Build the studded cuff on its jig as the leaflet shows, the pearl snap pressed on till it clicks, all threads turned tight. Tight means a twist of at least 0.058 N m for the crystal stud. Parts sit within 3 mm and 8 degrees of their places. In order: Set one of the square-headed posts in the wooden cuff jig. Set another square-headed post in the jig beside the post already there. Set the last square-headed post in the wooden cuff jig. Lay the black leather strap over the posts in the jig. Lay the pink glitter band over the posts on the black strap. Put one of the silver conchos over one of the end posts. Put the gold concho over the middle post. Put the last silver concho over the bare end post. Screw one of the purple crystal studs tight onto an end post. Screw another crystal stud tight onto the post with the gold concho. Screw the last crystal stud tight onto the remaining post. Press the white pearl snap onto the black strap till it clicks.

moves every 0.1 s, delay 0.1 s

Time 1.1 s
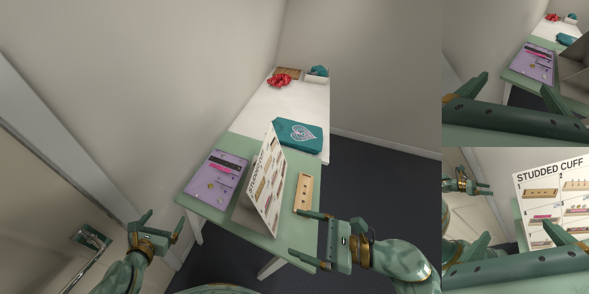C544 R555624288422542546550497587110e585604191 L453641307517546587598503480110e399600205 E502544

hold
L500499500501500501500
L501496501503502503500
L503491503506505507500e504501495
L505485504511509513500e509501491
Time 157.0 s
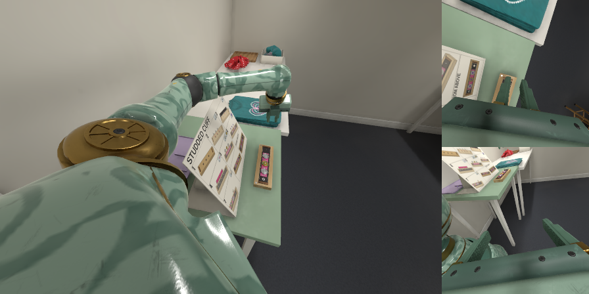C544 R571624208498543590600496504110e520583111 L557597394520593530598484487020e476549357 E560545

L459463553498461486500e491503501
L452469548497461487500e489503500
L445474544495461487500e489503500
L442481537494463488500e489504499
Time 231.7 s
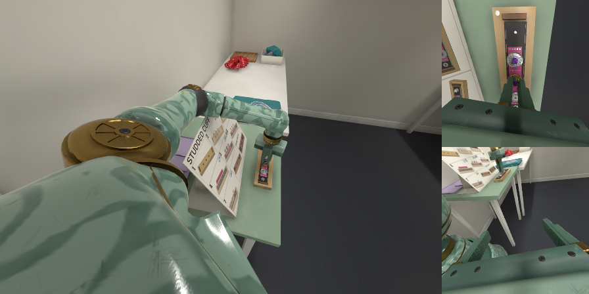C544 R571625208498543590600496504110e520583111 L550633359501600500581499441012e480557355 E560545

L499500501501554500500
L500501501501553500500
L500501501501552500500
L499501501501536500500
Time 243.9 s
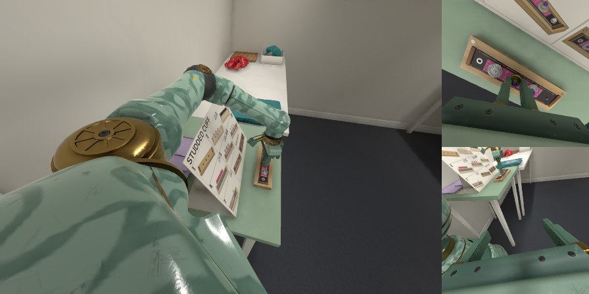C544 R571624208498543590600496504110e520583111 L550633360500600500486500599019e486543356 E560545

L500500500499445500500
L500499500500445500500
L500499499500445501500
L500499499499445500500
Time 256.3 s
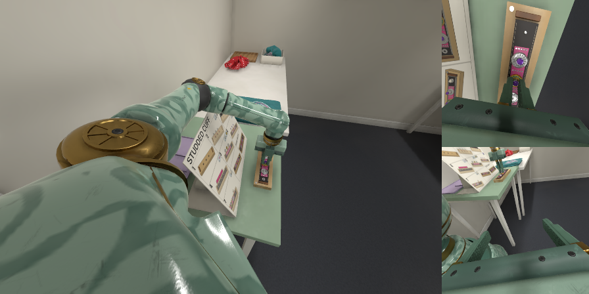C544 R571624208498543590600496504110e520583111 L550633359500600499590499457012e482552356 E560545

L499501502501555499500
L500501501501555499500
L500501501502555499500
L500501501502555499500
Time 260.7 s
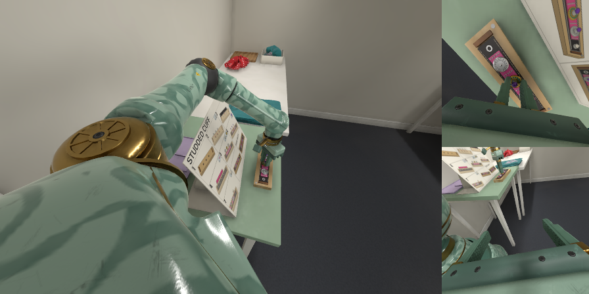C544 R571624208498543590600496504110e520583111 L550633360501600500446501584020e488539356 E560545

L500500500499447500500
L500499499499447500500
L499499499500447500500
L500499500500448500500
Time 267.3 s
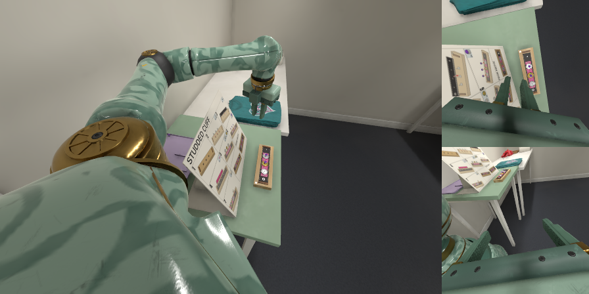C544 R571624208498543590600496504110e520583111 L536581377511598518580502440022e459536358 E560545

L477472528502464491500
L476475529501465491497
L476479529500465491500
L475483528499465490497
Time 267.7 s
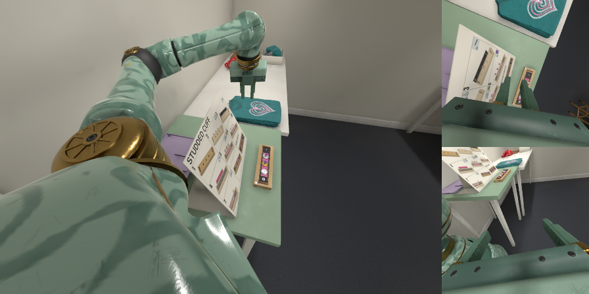C544 R571624208498543590600496504110e520583111 L526569389513596525599490489019e451534356 E560545

L474486528499465490500
L474490527499465490500
L474493527499465491500
L474495526498465491500
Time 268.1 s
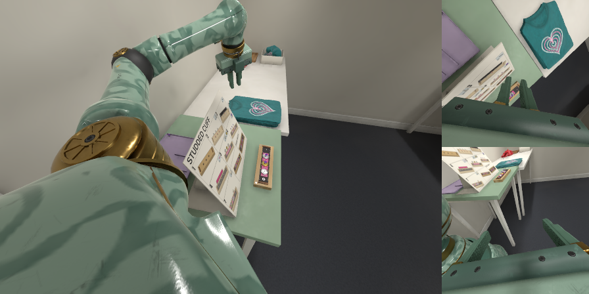C544 R571624208498543590600496504110e520583111 L515564401513595530588476541019e446534355 E560545

L473498525498465490500
L472501524498465490500
L472504523497465491500
L472507522497465491500
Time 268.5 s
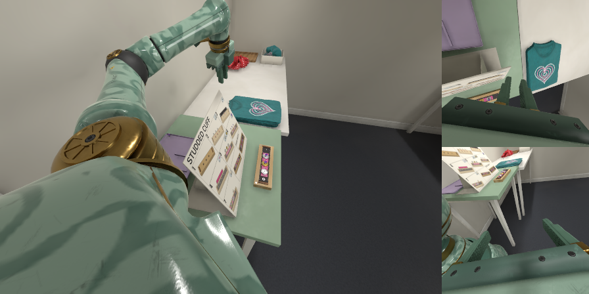C544 R571624208498543590600496504110e521583111 L503564412510594532551468580019e443534354 E560545

L473510520497465492500
L472512518498465492500
L472514516498464492500
L471516514498464493500
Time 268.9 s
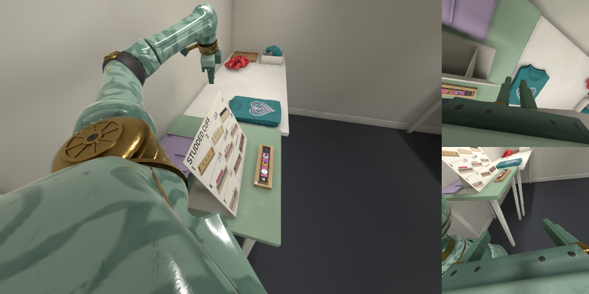C544 R571624208498543590600496504110e520583110 L491569421504595531499469595019e441535353 E560545

L472518512498465493500
L472520510498465493500
L472522509498465494500
L472523507499464494500
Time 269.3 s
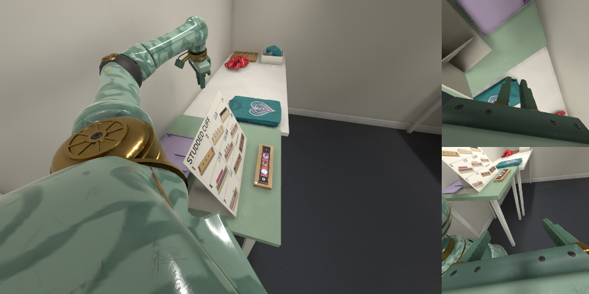C544 R571624208498543590600496504110e520583110 L479577427498596528447475581019e439536352 E560545

L472525504499464495500
L472526502499464495500
L472527500500464495500
L473528499501464496500
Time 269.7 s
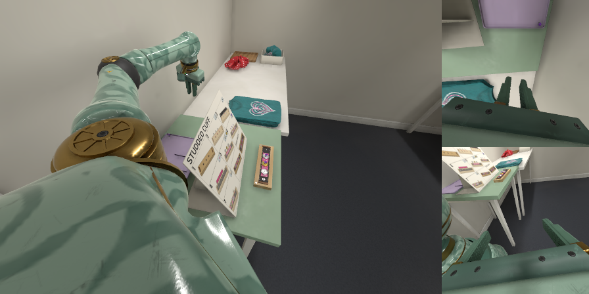C544 R571624208498543590600496504110e521583110 L467588429491597524411482541019e437537352 E560545

L473528497501464497500
L472529495501464497500
L473530493502464497500
L474531491503464497500
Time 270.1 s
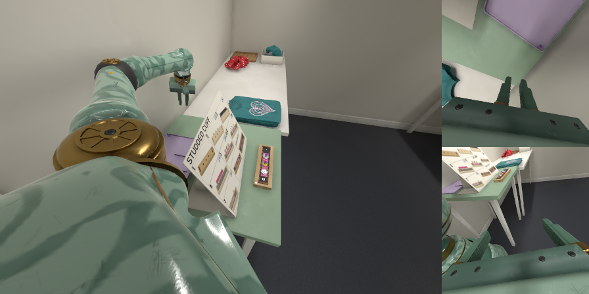C544 R571624208498543590600496504110e520583110 L455601427484597519402486488019e436538351 E560545

L474531489504464498500e494504496
Re500500499 L474532487504464498500e494506497
L475532486504464498500
L475532485505464498500
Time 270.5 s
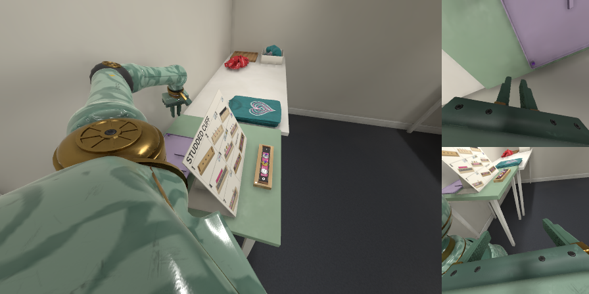C544 R571624208498543590600496504110e520583110 L443615423478597514422491437019e433540350 E560545

L474533482505464499500
L478532482505467499500
L484529486504475499500
L490523491503484500500
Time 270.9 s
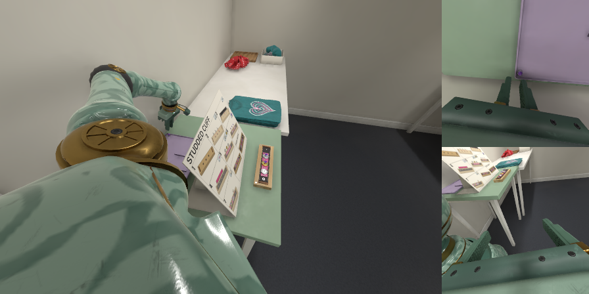C544 R571624208498543590600496504110e521583110 L433629416474596509463498407019e432541349 E560545

L495513495501492500500
hold
hold
hold
L499501500
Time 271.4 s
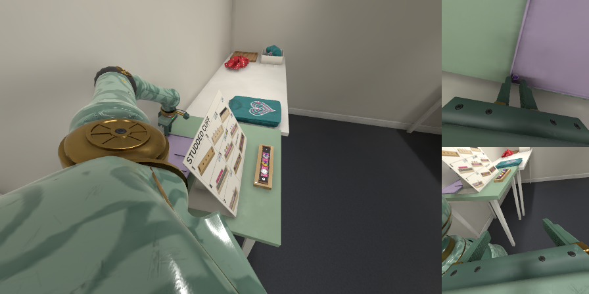C544 R571624208498543590600496504110e521583110 L431634414473596507473500404019e434542350 E560545

L498503501
L498504501
L499504500
L500504500
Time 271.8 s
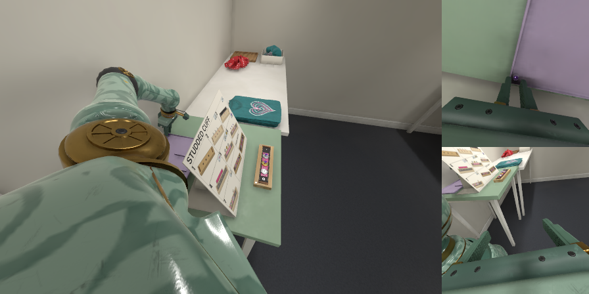C544 R571624208498543590600496504110e521583110 L430635414473596507473500404019e435543350 E560545

L500504500
L500503500
L500500500
hold
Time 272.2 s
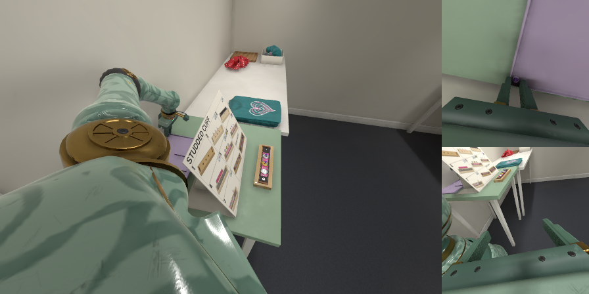C544 R571624208498543590600496504110e520583110 L430637415473596508473500404019e436543351 E560545

hold
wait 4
L499500500500500499500
L498499500500500499490
hold
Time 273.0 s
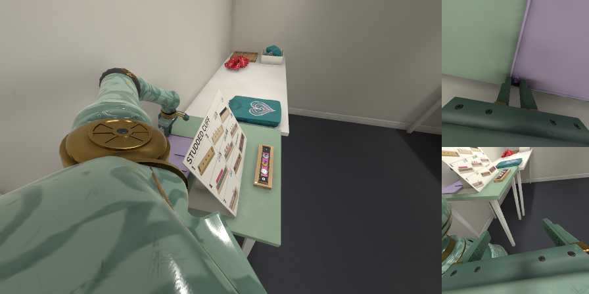C544 R571624208498543590600496504110e521583110 L430637414474596507473500404019e436543351 E560545

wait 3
L500500500500500500496
hold
hold
L501499497
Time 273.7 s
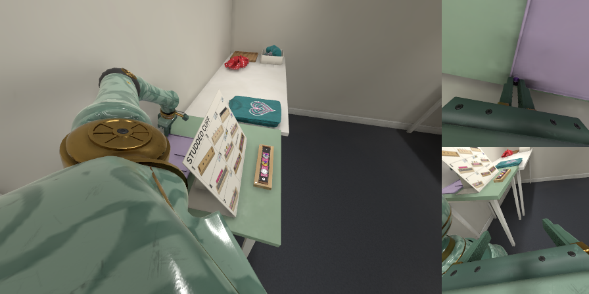C544 R571624208498543590600496504110e521583110 L430637415474596507473500404011e436543351 E560545

L502499495
L503499493
L505499492
L508500491
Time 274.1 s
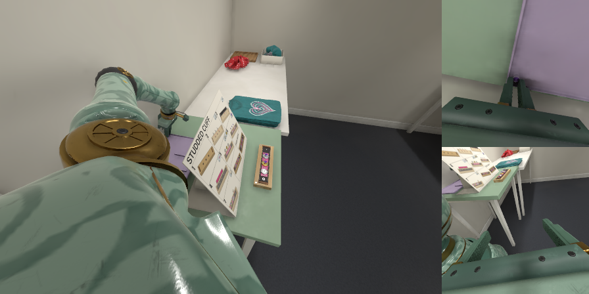C544 R571624208498543590600496504110e521583110 L431637413474596508473500404011e434542350 E560545

L510500491
L511499492
L512499493
L511500495500500500500
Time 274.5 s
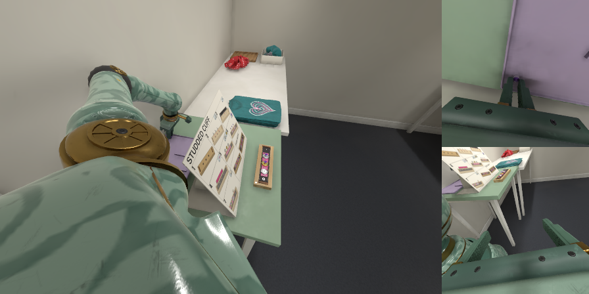C544 R571624208498543590600496504110e521583110 L435636409474596508473500404011e431541349 E560545

L508500497
L506500498
L504500499
L502500499
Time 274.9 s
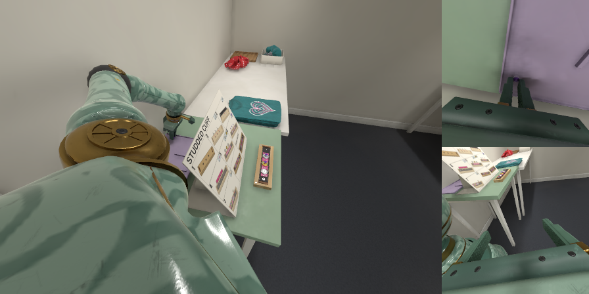C544 R571624208498543590600496504110e521583110 L438637407474596508473500404011e431541349 E560545

hold
hold
hold
L500499500500500500510
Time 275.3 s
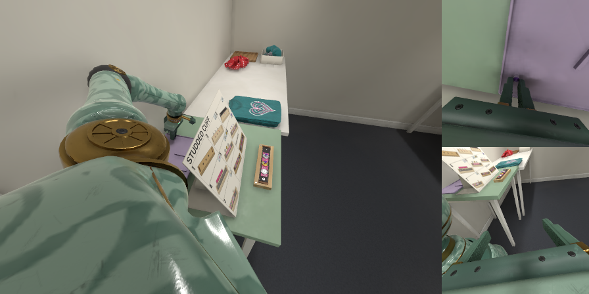C544 R571624208498543590600496504110e521583110 L439637407474596508473500404011e431541349 E560545

hold
hold
hold
L500500500500500498500
L501500500499500493500
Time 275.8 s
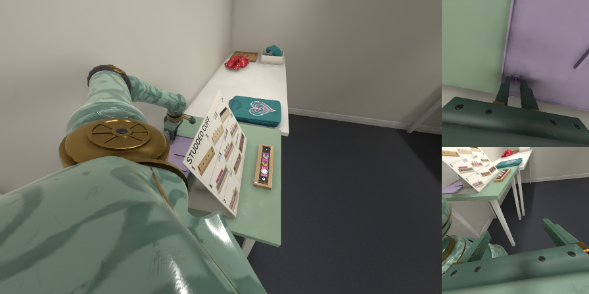C544 R571624208498543590600496504110e521583110 L439637407474596508473500404021e431541349 E560545

L501500499497500489500
L502500499496500487500
L502500500496500487500
L502500500497500488500
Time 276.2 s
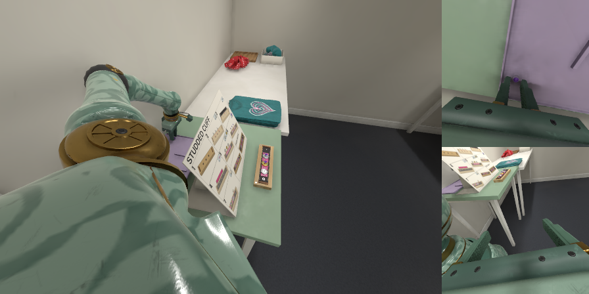C544 R571624208498543590600496504110e521583110 L440637407487599504473500404021e430540348 E560545

L501500499498500491500
L500499499
L501499500
hold
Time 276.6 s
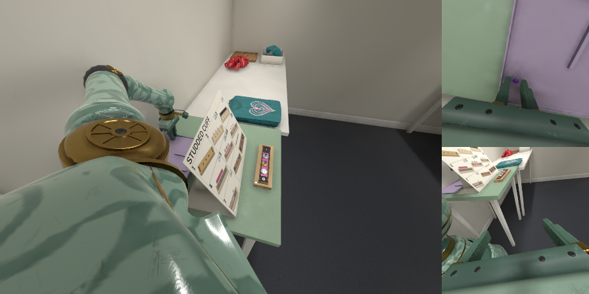C544 R571624208498543590600496504110e521583110 L440637407500600500473500404021e430541348 E560545

L500500500
L500501500
L501503500
L501504499499500500500
